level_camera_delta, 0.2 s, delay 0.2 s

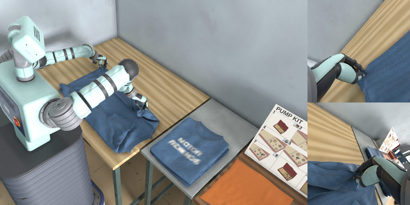R -18 1103 1098, 0 100 0, 99 0 -14, 0, tips 14 36 102, 17 49 105, 4 47 104. L -287 1146 1517, 2 100 2, -72 3 -69, 0, tips 15 -37 103, 20 -48 105, 4 -44 104. Base. Camera 1174, 3 69 72, 100 -5 0

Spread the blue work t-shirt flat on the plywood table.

R501499501500499500500t501512495i500490495m501497499 L501499500501500500500t500487494i497514494m500502499 B500500500
